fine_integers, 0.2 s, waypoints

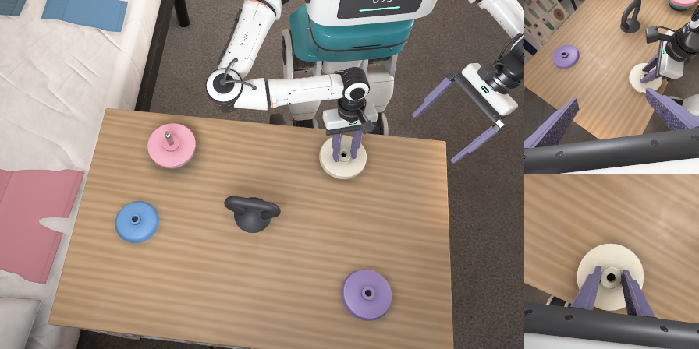R 405 -87 36, 26 2 -96, 8 -100 0, 39. L 466 89 240, 25 -52 -82, -90 -44 0, 128. Camera 920 -370 1229, -37 4 -93, 11 99 0
40457,-8661,3633,-31002,-1247,-4184,3857,46597,8858,24049,23091,-14424,7266,12800

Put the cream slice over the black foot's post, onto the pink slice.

40720,-10435,5829,-31039,-1078,-4374,2880,46519,8869,24073,23089,-14425,7279,12800
